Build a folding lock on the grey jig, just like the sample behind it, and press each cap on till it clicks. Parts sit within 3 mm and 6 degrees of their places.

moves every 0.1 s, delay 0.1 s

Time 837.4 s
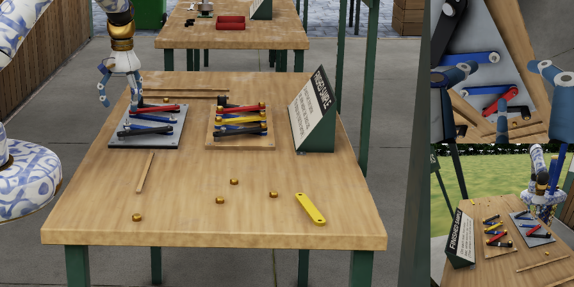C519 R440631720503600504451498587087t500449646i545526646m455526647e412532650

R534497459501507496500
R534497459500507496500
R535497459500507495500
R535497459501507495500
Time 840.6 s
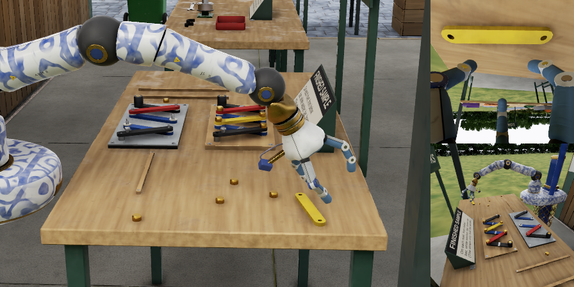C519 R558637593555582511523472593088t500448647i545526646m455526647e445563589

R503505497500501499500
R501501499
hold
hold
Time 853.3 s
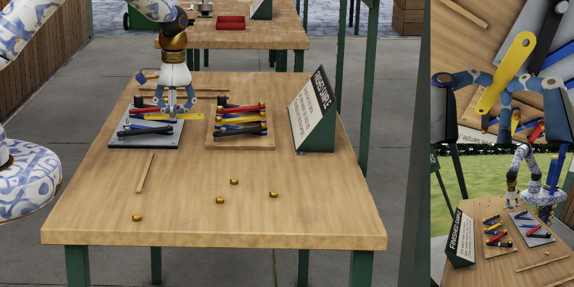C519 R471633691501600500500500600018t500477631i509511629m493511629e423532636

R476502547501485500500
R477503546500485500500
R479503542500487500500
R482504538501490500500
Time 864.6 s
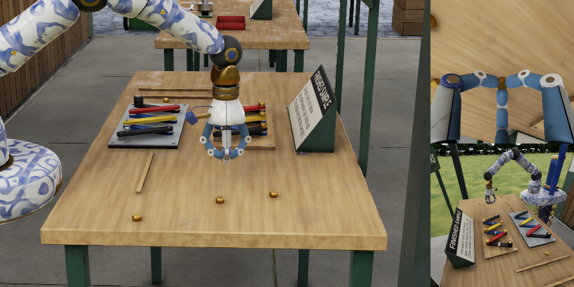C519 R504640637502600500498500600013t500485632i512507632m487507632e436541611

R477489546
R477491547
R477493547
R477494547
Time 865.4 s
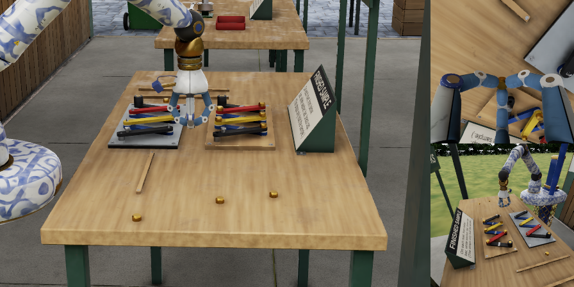C519 R481633680501600500498500600013t500485632i512507632m488507632e426534632

R478501545
R480503540
R483505535501500500500
R486507528
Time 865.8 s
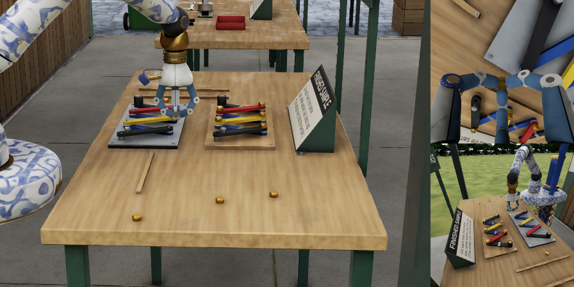C519 R471635697501600500498500600013t500485632i512507632m488507632e424536641

R489508522
R493508514
R496507508
R498505503
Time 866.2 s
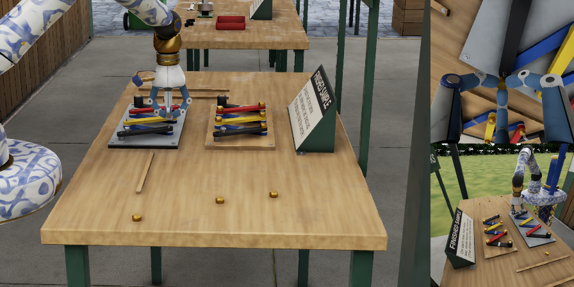C519 R468638704501600501498499600013t500485632i512507632m488507632e424539646

hold
hold
hold
hold
R500502500
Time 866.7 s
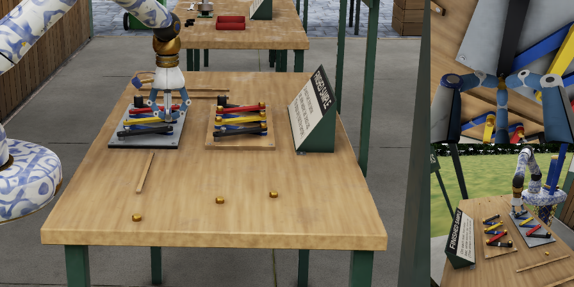C519 R468639704501600501498499600013t500485632i512507632m488507632e424539646

R500505500500500501500
R500505500
R500503500
R500503500
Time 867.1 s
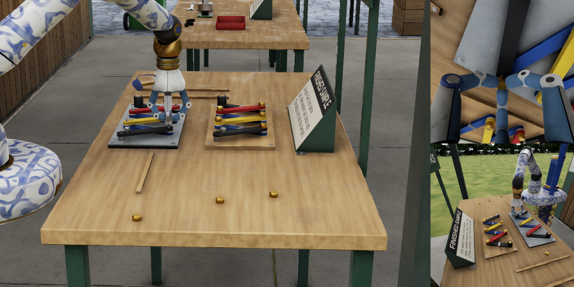C519 R468641704500600501498499600013t500485632i512507632m488507632e425540646

R500504500
R500505500
R500505500
R500503500
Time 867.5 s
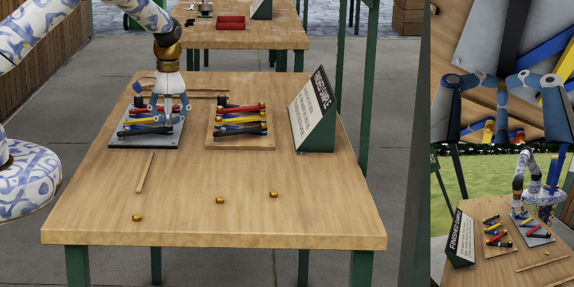C519 R468643705500600501498499600013t500485632i512507632m488507632e425541647

R500501500
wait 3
R500502500
hold
hold
R500504500m525484473
R500506500
R500508500
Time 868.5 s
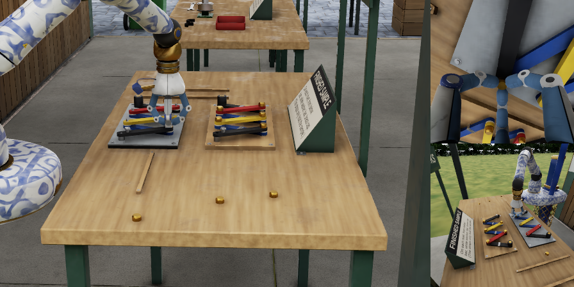C519 R468643705500600501498499600013t500485632i513507632m487507632e425541647

R500510500
R500511500
R500512500t500520484m526485473
hold
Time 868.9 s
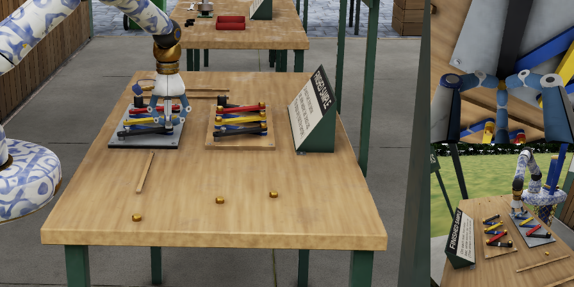C519 R468643705501600501498499600014t500485631i513507631m487507631e426541647

R500511500
R500507500
R500503500
R500500500
R500497500
R500496500
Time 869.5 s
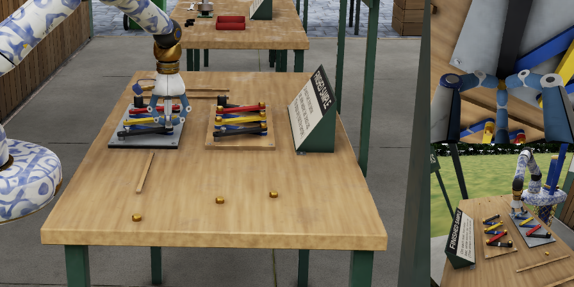C519 R468643705500600501498499600013t500485632i513507631m487507632e425541647

R500495500
hold
hold
hold
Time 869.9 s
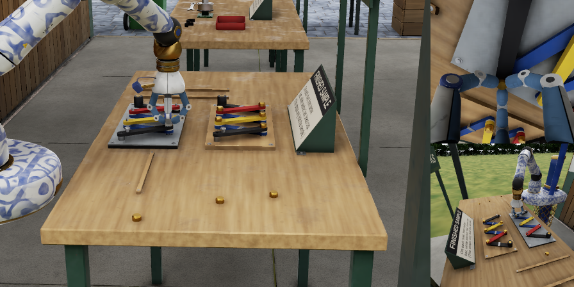C519 R468642705500600501498499600013t500485632i513507632m488507632e425541647

R500502500t500511492i485492488m515491488
R500504500t500500499i499500500m501500500
R500503500t500499500i501500500m499500500
Rt500498500i502501500m499501500
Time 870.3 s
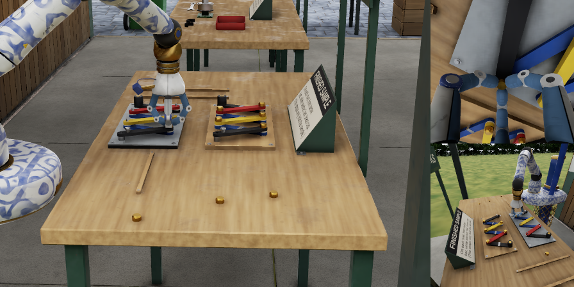C519 R468643705500600501498499600014t500484632i513507632m487507632e425541647

Rt500497500m498501500
Rt500497500i503502500m497502500
Rt500493500i506504500m493504500
hold
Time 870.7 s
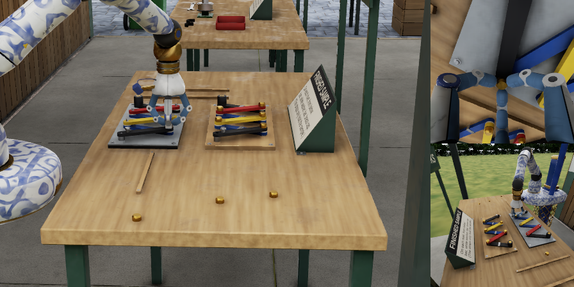C519 R468643705500600501498499600021t500481632i516508632m484509632e426541647

Rt500496501i504503501
hold
R500497499t500499501i502501501
R500490499m499501500
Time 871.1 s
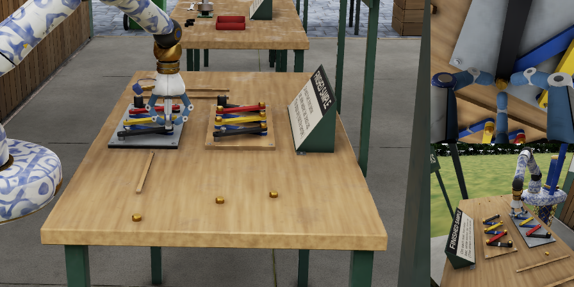C519 R468643705500600501498499600031t500476633i520511633m480511632e425541647

R501483495500501500500i501501500
R504480484500502500500
R508481472500503500500
R511485462500505500500
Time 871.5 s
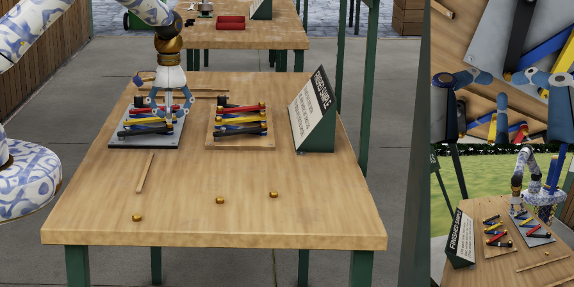C519 R469636700501600501500499600033t500476633i521512633m479512632e424538644

R513489455500506500500
R514491452500507500500
R514493450499507501500
R514495450499507501500
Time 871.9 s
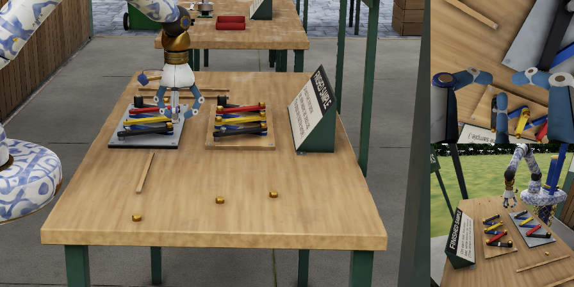C519 R476631678501600501510499599033t500476633i521512633m479512632e422530630

R514497450500507500500
R514498450500508500500
R514498450499508500500
R514499450499508500500
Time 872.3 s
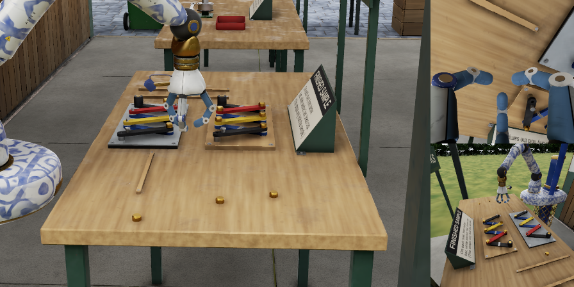C519 R483630657501600501522499598033t500476633i521512633m479512632e422528621

R513501450500508500500
R514502450500507500500
R514503451499507500500
R514504451499508500500
